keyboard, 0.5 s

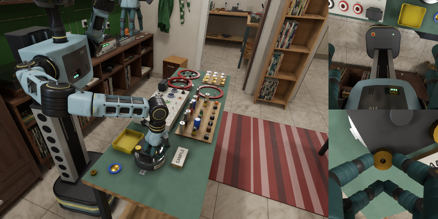R -14 576 534, 0 100 0, 72 0 69, 17, tips 19 -17 130, 19 16 130, -19 5 127, -19 -5 127. L -129 170 852, 0 100 0, -19 0 -98, 112, tips 19 66 131, 19 -66 131, -19 -66 131, -19 66 131. Base. Camera 680, 2 56 83, 100 -3 0

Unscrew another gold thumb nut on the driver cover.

R> d1 w20 q63 x14 thumb 0 -10 5 index 0 16 9 middle 0 10 7 ring 0 -10 7
